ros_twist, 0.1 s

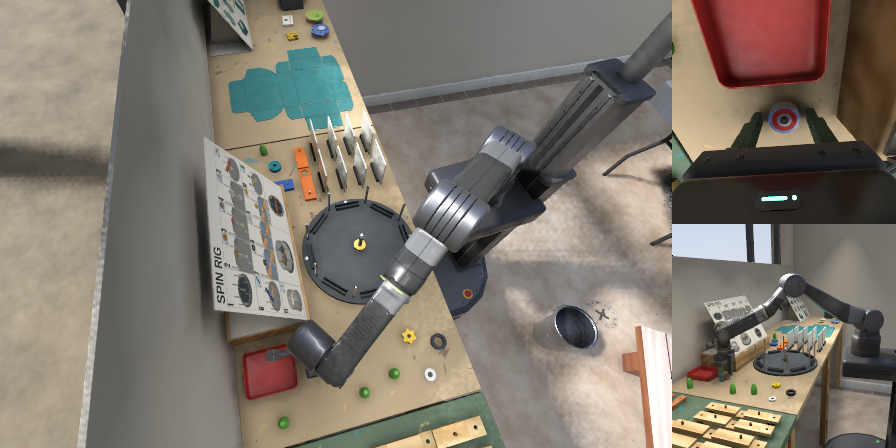R 700 304 13, 0 0 -100, -8 -100 0, 64. Base. Camera 692 405 917, -17 -45 -88, -95 31 2

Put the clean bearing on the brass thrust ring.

twist: {linear: {x: 0.000, y: 0.000, z: 0.000}, angular: {x: 0.00, y: 0.00, z: 0.00}}
gripper: {position: 0.031}
cmd_vel: {linear: {x: 0.000, y: 0.000}, angular: {z: 0.00}}
